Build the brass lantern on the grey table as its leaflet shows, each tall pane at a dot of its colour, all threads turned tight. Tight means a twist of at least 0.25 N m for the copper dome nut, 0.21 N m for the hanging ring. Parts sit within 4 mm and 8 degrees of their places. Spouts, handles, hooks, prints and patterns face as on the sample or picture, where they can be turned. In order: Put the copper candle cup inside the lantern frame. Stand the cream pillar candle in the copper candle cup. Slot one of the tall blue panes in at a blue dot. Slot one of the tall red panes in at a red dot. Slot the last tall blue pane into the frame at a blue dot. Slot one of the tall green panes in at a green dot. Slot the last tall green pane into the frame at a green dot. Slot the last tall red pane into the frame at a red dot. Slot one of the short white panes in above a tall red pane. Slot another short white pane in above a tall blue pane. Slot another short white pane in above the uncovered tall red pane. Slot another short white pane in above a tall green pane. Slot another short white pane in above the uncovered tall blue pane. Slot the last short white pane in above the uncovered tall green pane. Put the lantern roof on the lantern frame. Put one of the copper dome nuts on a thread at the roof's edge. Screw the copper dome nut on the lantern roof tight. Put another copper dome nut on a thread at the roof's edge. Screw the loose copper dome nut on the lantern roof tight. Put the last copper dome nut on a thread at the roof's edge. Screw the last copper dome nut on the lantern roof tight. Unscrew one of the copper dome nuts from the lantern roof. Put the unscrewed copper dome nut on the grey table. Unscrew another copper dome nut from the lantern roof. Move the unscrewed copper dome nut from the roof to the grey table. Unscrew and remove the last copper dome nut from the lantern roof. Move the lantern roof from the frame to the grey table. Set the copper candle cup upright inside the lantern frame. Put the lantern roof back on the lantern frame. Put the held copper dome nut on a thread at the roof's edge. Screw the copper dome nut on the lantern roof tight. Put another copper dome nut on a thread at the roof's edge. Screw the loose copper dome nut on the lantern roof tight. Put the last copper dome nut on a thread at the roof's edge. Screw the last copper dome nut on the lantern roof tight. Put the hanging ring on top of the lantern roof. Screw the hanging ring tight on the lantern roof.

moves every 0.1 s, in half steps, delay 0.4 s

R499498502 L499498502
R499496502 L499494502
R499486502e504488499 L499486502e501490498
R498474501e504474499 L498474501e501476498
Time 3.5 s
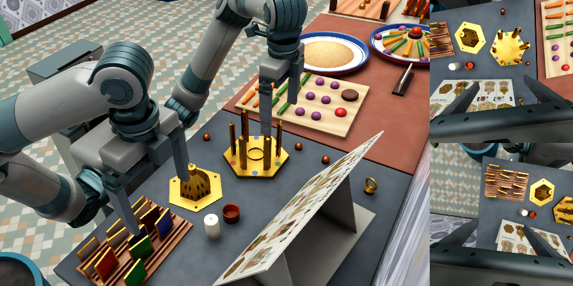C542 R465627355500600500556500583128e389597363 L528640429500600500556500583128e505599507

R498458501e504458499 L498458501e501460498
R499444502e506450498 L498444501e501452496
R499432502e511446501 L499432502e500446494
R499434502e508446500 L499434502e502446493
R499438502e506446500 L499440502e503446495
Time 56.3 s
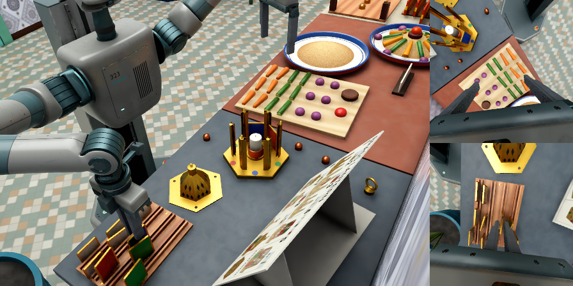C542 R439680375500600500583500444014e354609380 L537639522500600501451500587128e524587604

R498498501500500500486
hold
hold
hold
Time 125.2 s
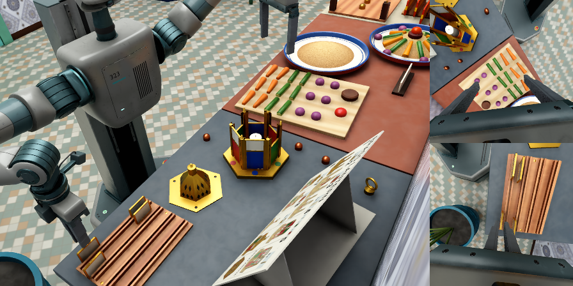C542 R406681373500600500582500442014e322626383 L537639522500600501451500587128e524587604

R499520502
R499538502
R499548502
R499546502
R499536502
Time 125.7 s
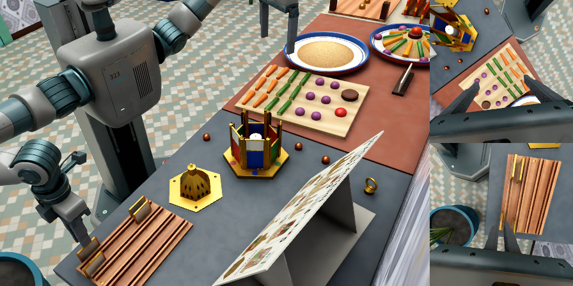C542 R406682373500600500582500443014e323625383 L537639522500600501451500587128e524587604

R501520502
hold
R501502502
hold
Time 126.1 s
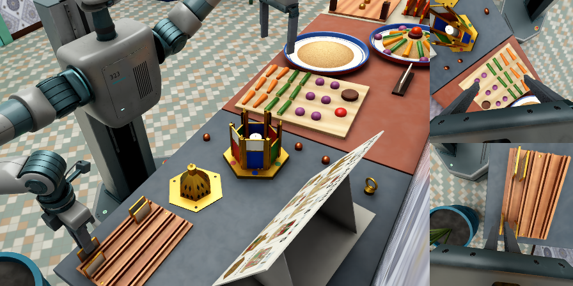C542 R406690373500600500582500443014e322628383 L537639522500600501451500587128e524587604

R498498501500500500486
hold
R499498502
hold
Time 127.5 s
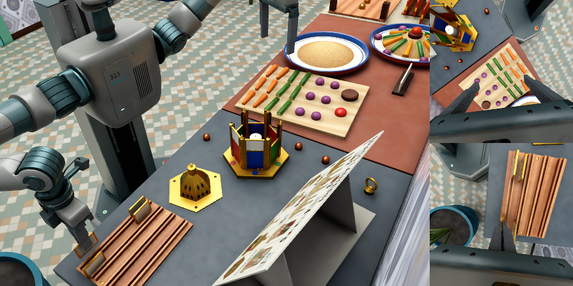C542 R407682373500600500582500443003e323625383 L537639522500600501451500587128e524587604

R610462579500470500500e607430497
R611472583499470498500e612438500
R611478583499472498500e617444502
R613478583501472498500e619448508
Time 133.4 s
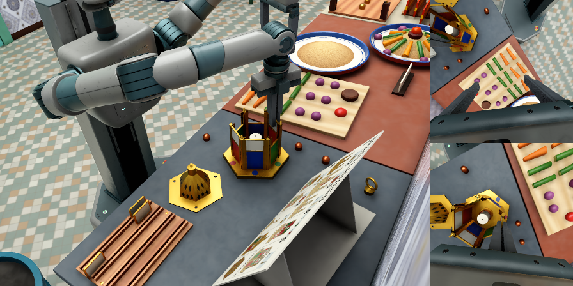C542 R529670459500600500591500541014e449605429 L537639522500600500451500587128e524587604

R495434497
R493400496e491458527
R477384484500504500500e478446519
R453386465500508500500
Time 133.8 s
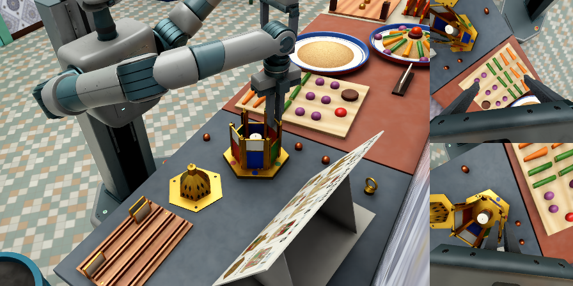C542 R529670460500600500591500542014e449605429 L537640522500600500451500587128e524587604

R425414442500516500500
R405450421500524500500
R392486412500528500500
R387510409500528500500e397486398
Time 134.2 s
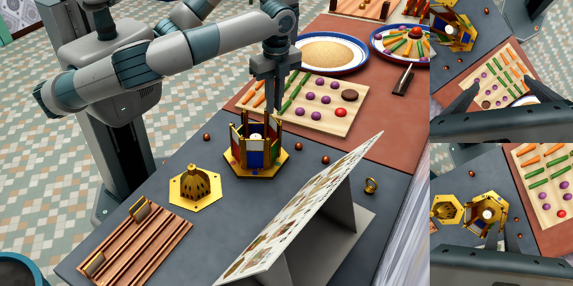C542 R526652457500600500592500540014e446596431 L537640522500600500451500587128e524587604

R387522409500528500500e394494403
R387526409501526502500e392500410
R387526409501526502500e393506416
R387528409501526502500e390510421
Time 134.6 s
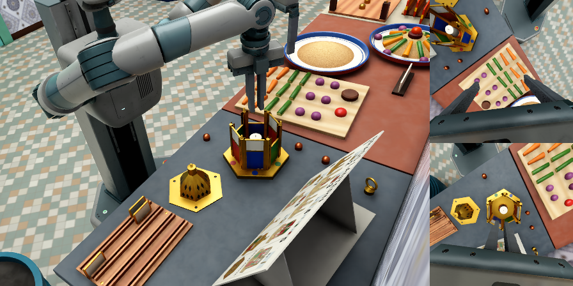C542 R511647444501600500596499527014e430591416 L537639522500600500451500587128e524587604

R387526409501526502500e388514428
R387526409501526502500e388518434
R387526409500526500500e385522439
R387528409500526500500e384526443
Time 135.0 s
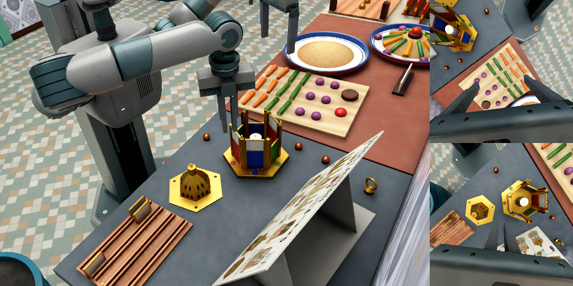C542 R495651431501600500599499514014e416590405 L537639522500600500451500587128e524587605

R387528409500526500500e384530450
R387526409501526502500e386534457
R387526409501526502500e388536463
R389526409501526502500e387540467
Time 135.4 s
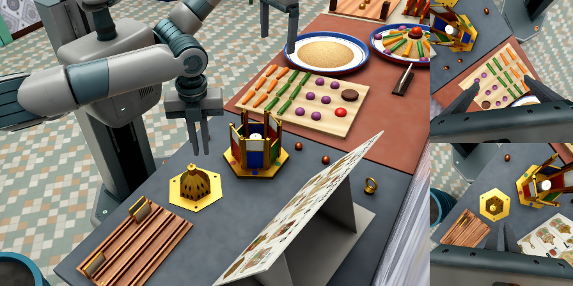C542 R477656415501600500600499499014e397592393 L537639522500600500451500587128e524587605

R389528409500526500500e389542473
R387528409500526500500e390544479
R387528409500526500500
R388526411499526502500
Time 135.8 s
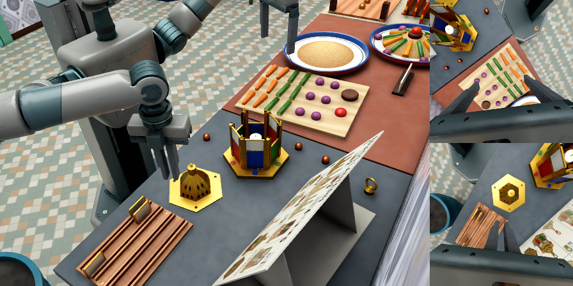C542 R458661400501600500599499484014e377598385 L537639522500600500451500587128e524588605

R390528411499528502500
R390530411499528502500e406552497
R395538413500528500500e409556501
R398550419500526500500e416558503
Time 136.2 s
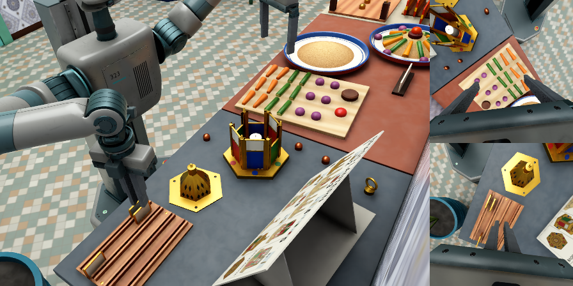C542 R438666383501600501595499467014e352607381 L537639522500600500451500587128e524587605

R417558434498520501500e435550504
R444560458
R471546479
R490526493
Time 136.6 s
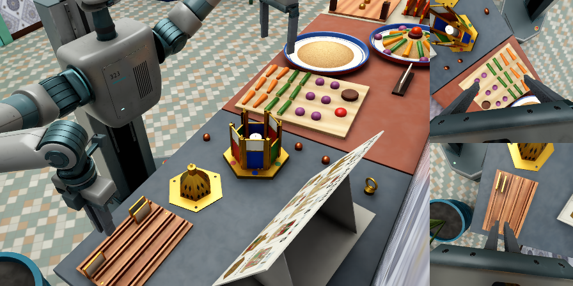C542 R422671370501600501589500454014e340614380 L537639522500600500451500587128e524587604

R496510499
hold
hold
hold
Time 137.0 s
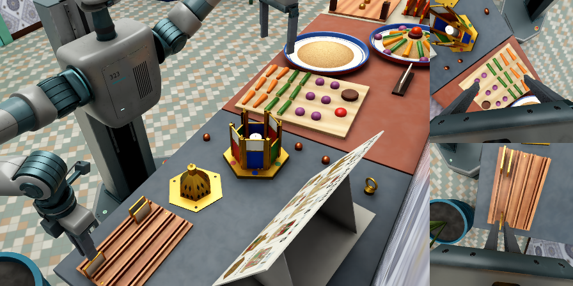C542 R413681363501600500586500448014e330622381 L537639522500600501451500587128e524587604

hold
hold
R501498504
R503498503
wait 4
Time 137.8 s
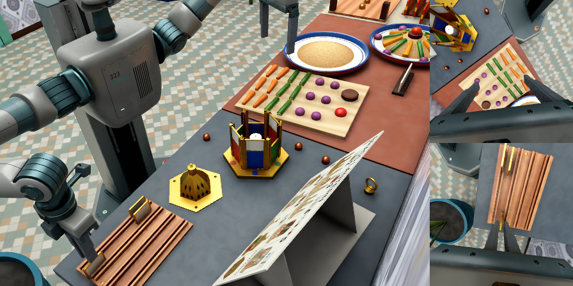C542 R413681362500600500586500449014e330623381 L537639522500600501451500587128e524587604

R499508502
R498520501
R496536501
R498546501
R499546502
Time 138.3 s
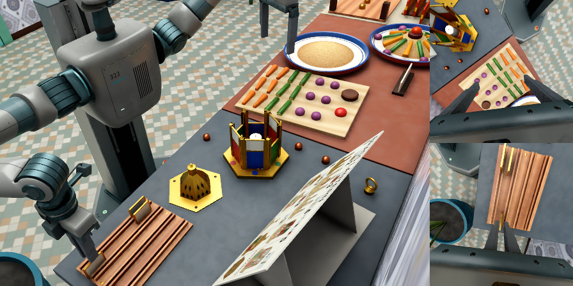C542 R413682363500600500586500449014e330622381 L537639522500600501451500587128e524587604

R499538502
R499522502500500500500
hold
hold
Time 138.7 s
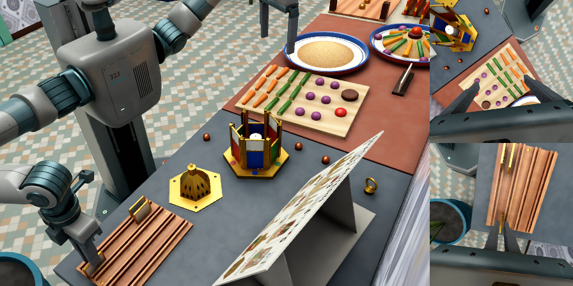C542 R413689362500600500586500449014e330625380 L537639522500600501451500587128e524587604

hold
R500498500500500500486
hold
hold
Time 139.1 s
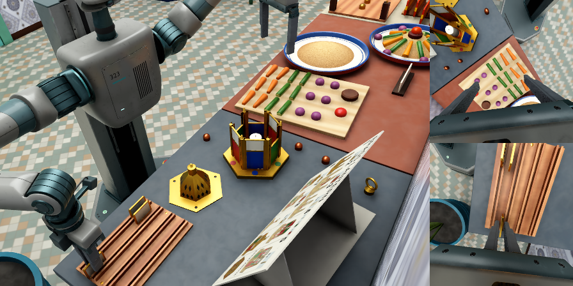C542 R413692363500600500586500449014e330626380 L537639522500600501451500587128e524587604

R499498502
hold
hold
hold
R499480502
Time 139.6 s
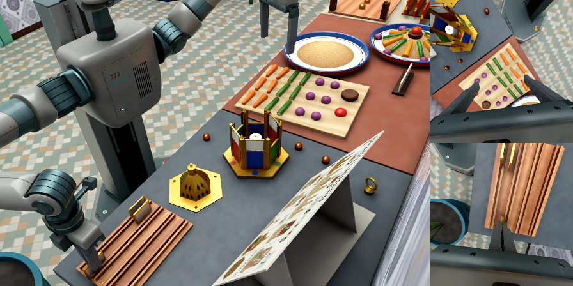C542 R413692362500600500586500449003e330626380 L537639522500600501451500587128e524587604

R501456504
R511422509e518464503
R524400520e532448503
R550396538
R573408554
R592432570501502502500
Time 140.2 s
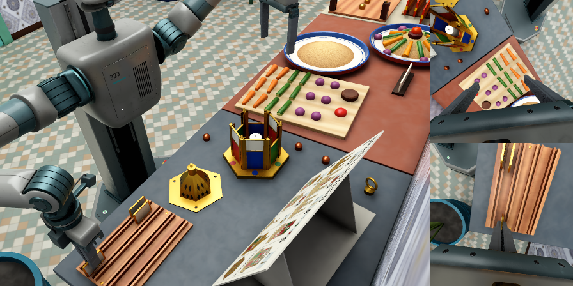C542 R413688363500600500586500449003e330626380 L537639522500600501451500587128e524587604

R603450577e599438499
R608464582500504500500e605440504
R610470581e606444508
R610474581e609450511
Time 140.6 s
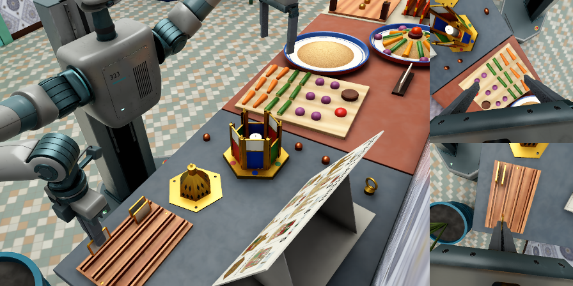C542 R424671370500600500586500448003e340614380 L537639522500600501451500587128e524587604

R612476581501502498500e613454516
R613476583e616456521
R611476583
R611474583499502498500
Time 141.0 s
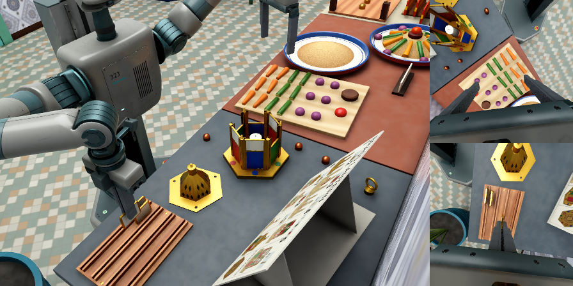C542 R440666381499600500585501447003e353607381 L537639522500600501451499587128e524587604

R610474581
R610474581499504498500e620468543
R610476581e617472548
R610474581e617474554
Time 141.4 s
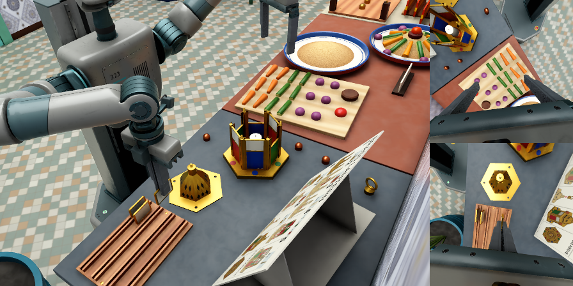C542 R458662395499600500584501446003e372599384 L537639522500600501451500587128e524587604

R610474581500502500500e618482558
R610474579e618486564
R610476581499502498500e615490569
R610476581499502498500e613496576
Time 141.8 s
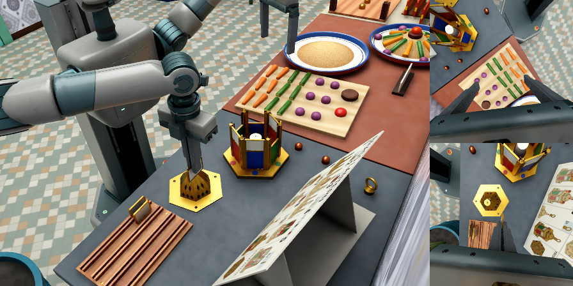C542 R479658410499600500583500445003e396592393 L537639522500600501451500587128e524587604

R608476582e610500581
R608476580501502498500e612506587
R608478580499502498500
R607486578499504498500
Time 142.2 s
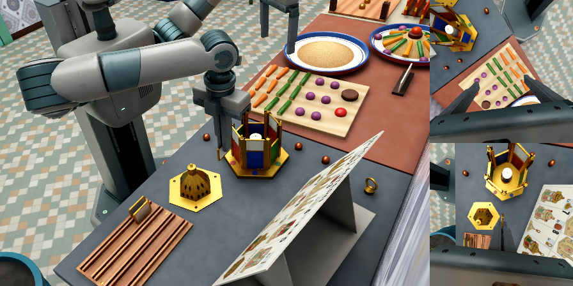C542 R496655421499600500583501444003e411590401 L537640522500600501451500587128e524587605

R602496575
R579510559
R551520540
R524520518
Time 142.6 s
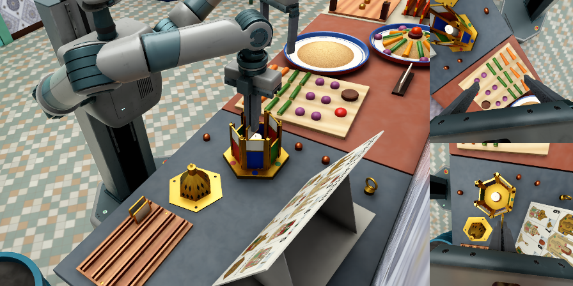C542 R514651435499600500582501443003e429590416 L537640522500600501451500587128e524587605

hold
hold
hold
hold
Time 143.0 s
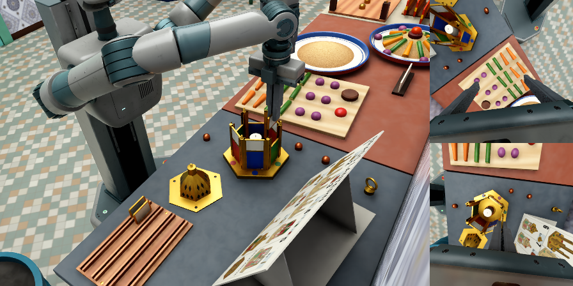C542 R527653444499600500581501442003e443595429 L538640522500600500451500587128e524587604

hold
hold
R493498498
hold
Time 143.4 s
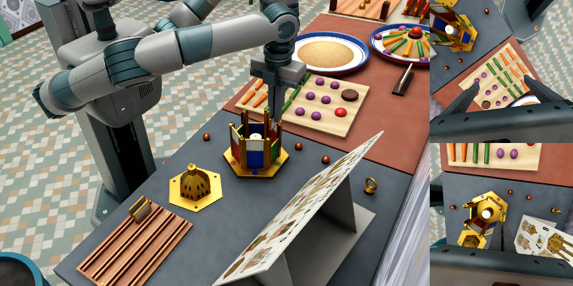C542 R528654444500600500581500442003e444595430 L537639522500600500451500587128e524587604

hold
hold
hold
R496512499
R496526499502500499500
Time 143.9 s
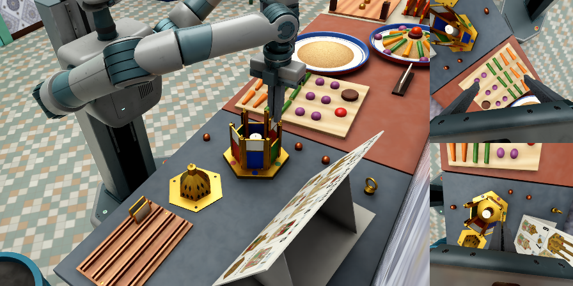C542 R528654444500600500581500442003e444595429 L537639522500600500451500587128e524587604

R496536499
R496536499
R496538501
R496538501
R498544501
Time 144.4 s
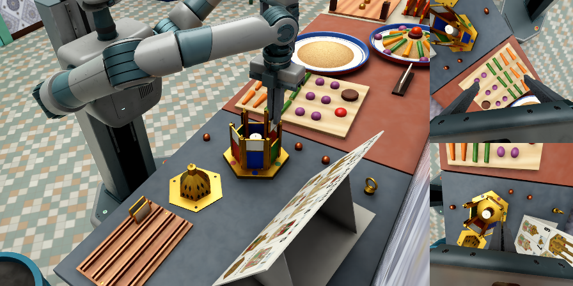C542 R527657444500600500581500442003e444597428 L537639522500600500451500587128e524587604

R498546501e505516495
R498540499e505514495
R496530499e503512495
R496518501
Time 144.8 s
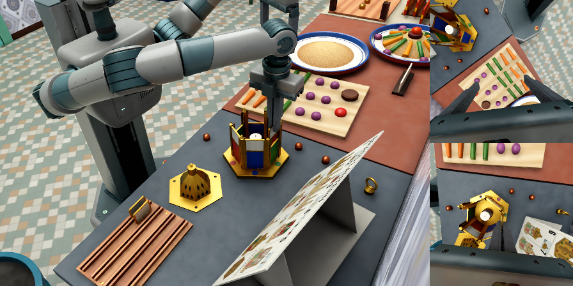C542 R527663444500600500581500442003e444599426 L537639522500600500451500587128e524587604

R496508501
hold
hold
R498500499500500500511
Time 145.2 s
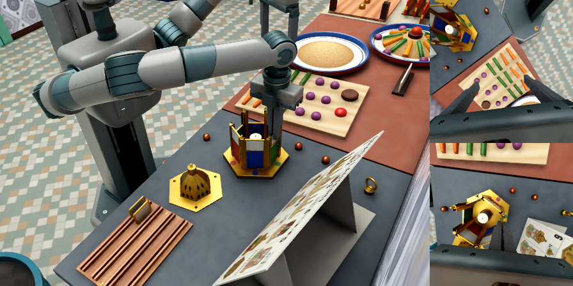C542 R527670444500600501581500442003e444601424 L537640522500600500451500587128e524587604

hold
hold
hold
R496486501
R496466501
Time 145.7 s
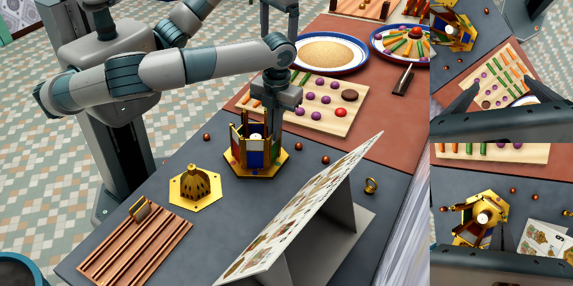C542 R527670444500600500581500442005e444601424 L537639522500600500451500587128e524587604

R496434499
R491400498
R472386489
R443392475
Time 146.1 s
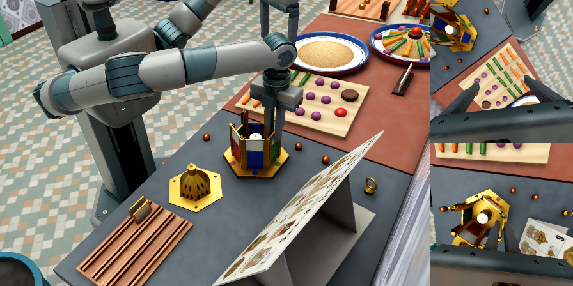C542 R527669444500600500581501442014e444601425 L537640522500600500451500587128e524587604

R411422458
R387462445e400456424
R373500440500498500500
R371524439
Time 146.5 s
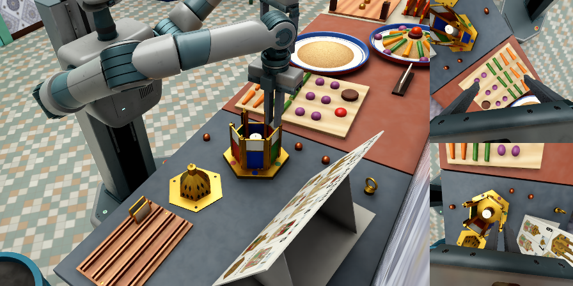C542 R525655443500600500581500442014e443596427 L537640522500600500451500587128e524587604

R371534441
R371540441
R371540441501498502500e385512422
R371540441e384516429
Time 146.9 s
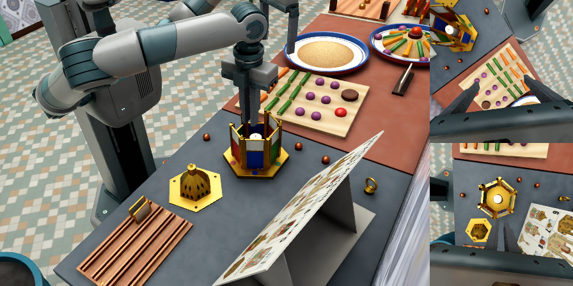C542 R508649435500600500582500442014e427588416 L537639522500600500451500587128e524587604

R371538441e382520436
R371540441501498502500e381528438
R371540441e378534443
R371540441e378538449
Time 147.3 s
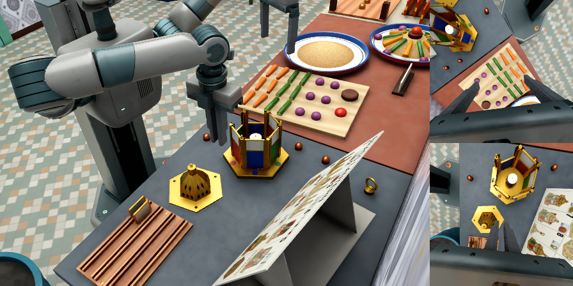C542 R487656425501600500582499443014e408588401 L537640522500600500451500587128e524587605

R373542440501498502500e377544454
R374544442e375548461
R378552443e380556465
R385562447500498500500e386562472
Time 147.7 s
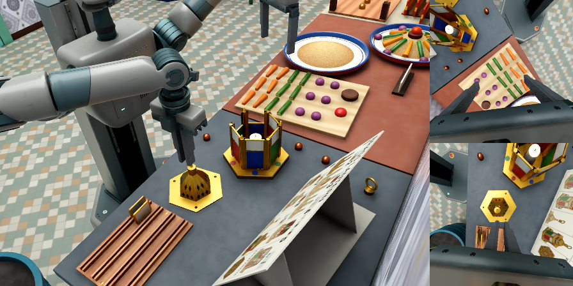C542 R466662415500600500583500444014e387592391 L537639522500600500451500587128e524587605

R407568458e410562476
R438566472e443548483
R467550486
hold
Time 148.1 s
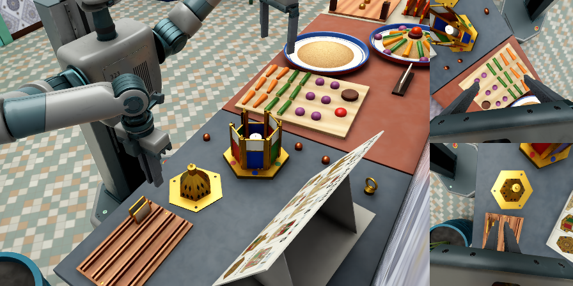C542 R444672404501600500583500445014e361602383 L537639522500600500451500587128e524587605

R496510499
hold
hold
hold
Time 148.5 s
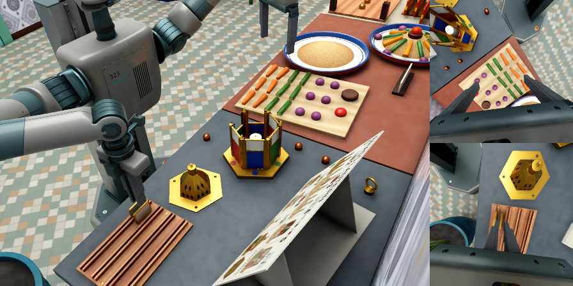C542 R436681400501600500584500445014e353608380 L537639522500600501451500587128e524587604

R499498502
R501498504
hold
R501498504
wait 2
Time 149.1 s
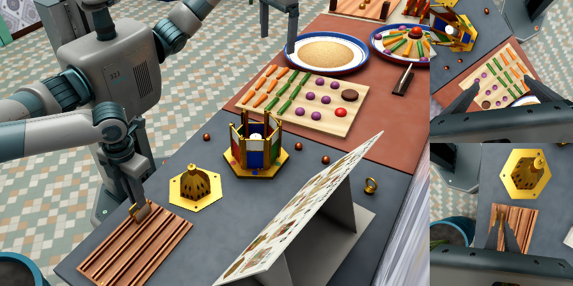C542 R436681400500600500584500445014e353609380 L537639522500600501451500587128e524587604

hold
R500510500
R501522498501500502500
R501536498
R501542498
R500540500
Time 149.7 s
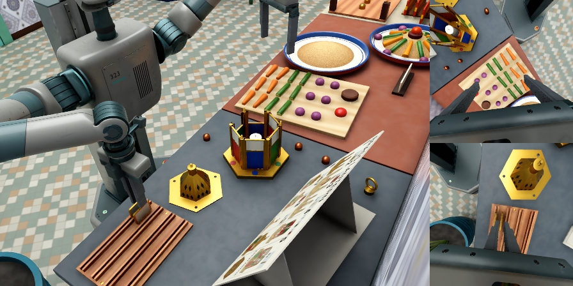C542 R436681400500600500584500445014e353609380 L537639522500600501451500587128e524587604

R498534501
R498522501
R498512501499500498486
R497504503
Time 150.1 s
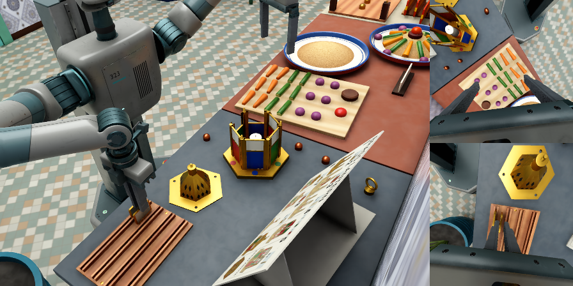C542 R436687400499600500584501445014e355612379 L537639522500600501451500587128e524587604

hold
hold
hold
hold
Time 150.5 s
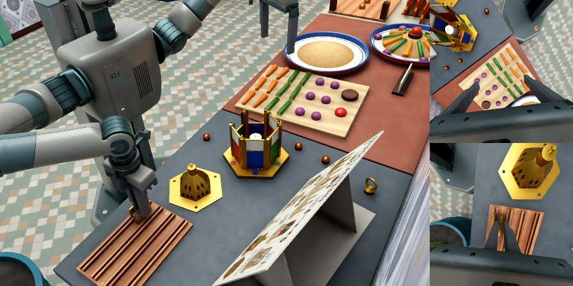C542 R436691400499600500584501445012e355613378 L537639522500600501451500587128e524587604

hold
R498482501
R498458501e498478509
R501420502
R504390507
R516376518
